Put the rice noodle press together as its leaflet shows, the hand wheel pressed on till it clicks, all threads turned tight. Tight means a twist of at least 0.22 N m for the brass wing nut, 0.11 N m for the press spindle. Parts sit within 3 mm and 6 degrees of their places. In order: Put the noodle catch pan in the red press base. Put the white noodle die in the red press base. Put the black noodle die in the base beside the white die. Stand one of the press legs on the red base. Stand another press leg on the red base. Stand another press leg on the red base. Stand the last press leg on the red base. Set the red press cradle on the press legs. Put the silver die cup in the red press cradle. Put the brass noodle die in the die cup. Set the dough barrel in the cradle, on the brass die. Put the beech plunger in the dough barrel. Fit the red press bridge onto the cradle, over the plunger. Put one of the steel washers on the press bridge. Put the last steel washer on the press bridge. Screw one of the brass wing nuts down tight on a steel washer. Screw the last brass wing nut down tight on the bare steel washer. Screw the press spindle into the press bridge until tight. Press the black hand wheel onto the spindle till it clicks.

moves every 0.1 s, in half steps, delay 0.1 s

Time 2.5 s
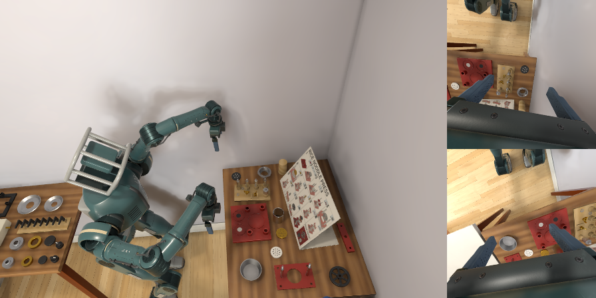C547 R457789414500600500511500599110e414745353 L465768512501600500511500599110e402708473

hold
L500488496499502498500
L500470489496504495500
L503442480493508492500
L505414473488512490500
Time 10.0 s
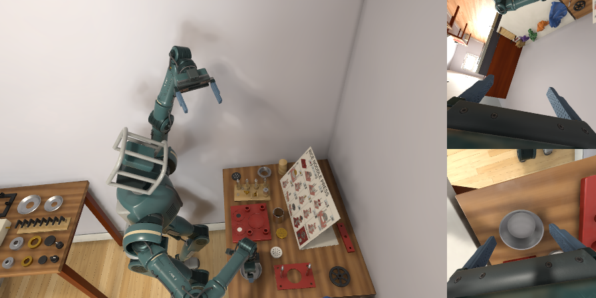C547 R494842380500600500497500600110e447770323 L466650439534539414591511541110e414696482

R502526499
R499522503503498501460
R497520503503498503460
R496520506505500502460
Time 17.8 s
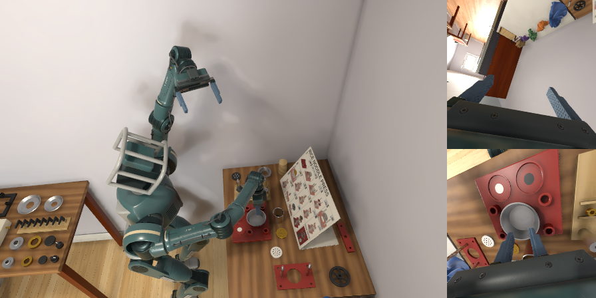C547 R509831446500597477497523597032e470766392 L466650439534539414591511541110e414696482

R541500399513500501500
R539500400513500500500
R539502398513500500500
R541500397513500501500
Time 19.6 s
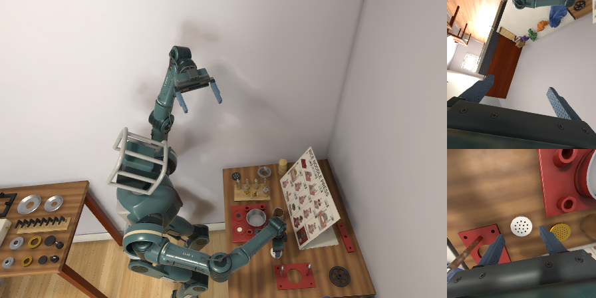C547 R526842402500600500497500600072e468773356 L466650439534539414591511541110e414696482

R500546500
R500530500
R500518500
R501510502
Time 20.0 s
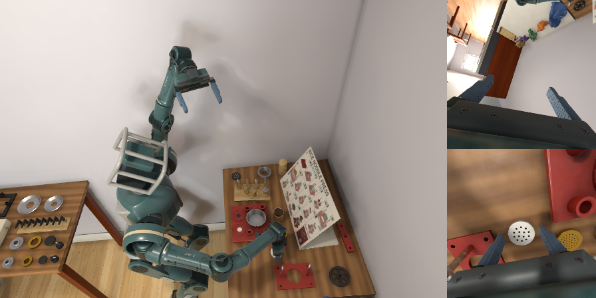C547 R526851401500600500497500600072e468778358 L466650439534539414591511541110e414696482

hold
hold
R499500498500500500460
R499500498500500500460
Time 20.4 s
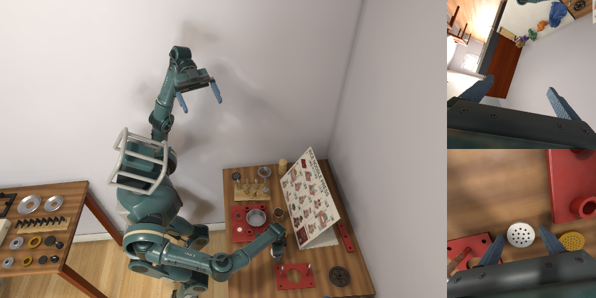C547 R526853402500600500497500600072e468779359 L466650439534539414591511541110e414696482

R500500500500500500460
R500500500500500500460
R500500500500500500460
R500500500500500500490
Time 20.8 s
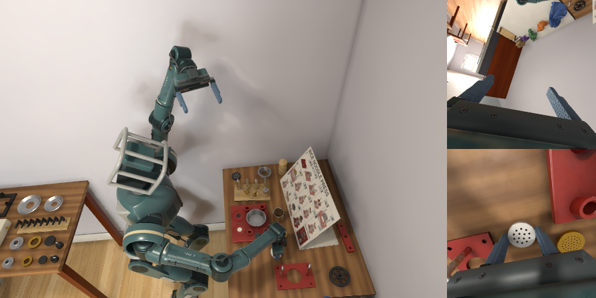C547 R526853402500600500497500600054e468779358 L466650439534539414591511541110e414696482

R500496500500500500490
R500482500500500500490
R499464503
R486440509
R469424520
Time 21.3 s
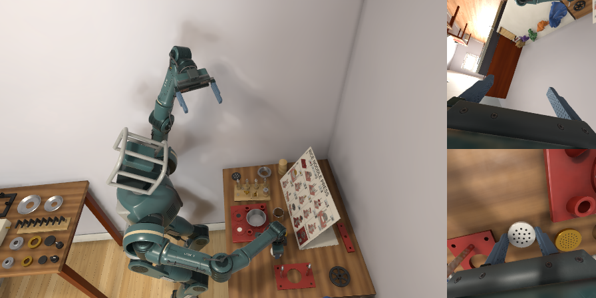C547 R526849402500600500497500600054e468777358 L466650439534539414591511541110e414696482

R449434536e494456479
R433456549
R422480555
R417494557
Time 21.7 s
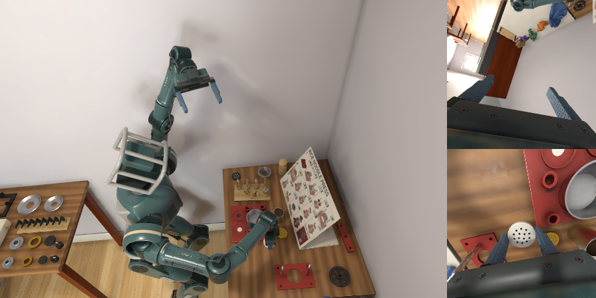C547 R516836409500600500497500600054e467769353 L466650439534539414591511541110e414696482

R415500559
R415500559
R415500559
R419504558
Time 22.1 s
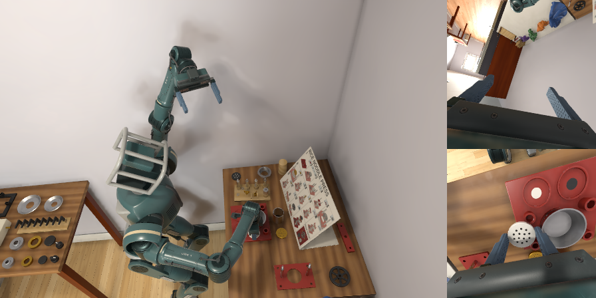C547 R499835421500600500497500600054e467768354 L466650439534539414591511541110e414696482

R435520548
R452538533
R475540518
R490530508
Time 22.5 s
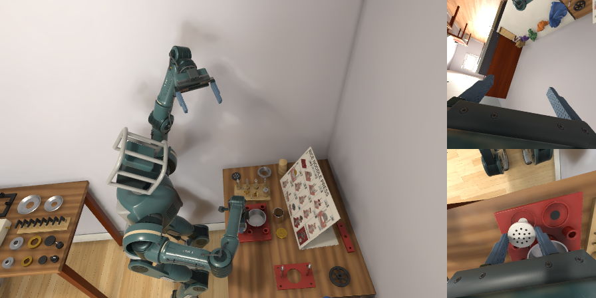C547 R485839431500600500497500600054e469770359 L466650439534539414591511541110e414696482

R498516501
hold
R500500500
hold
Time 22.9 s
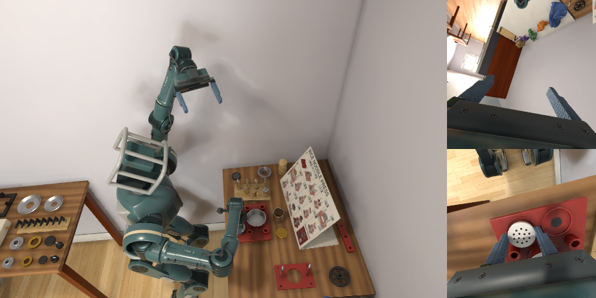C547 R483843432500600500497500600054e469772360 L466650439534539414591511541110e414696482

R500500500
R500506500
R500514500
R500518500
R500516500
R500514500
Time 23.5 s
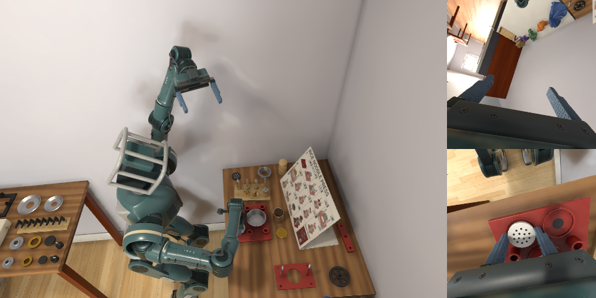C547 R483845432499600500497500600054e469773361 L466650439534539414591511541110e414696482

R500512500
hold
hold
hold
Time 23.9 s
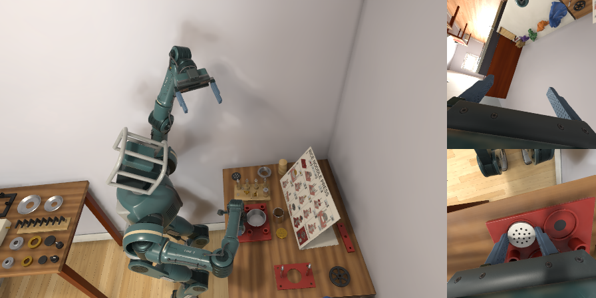C547 R483847432500600500497500600054e469774361 L466650439534539414591511541110e414696482

R500504500498500501510
hold
R500504500500500500500
R500504500
R500496500
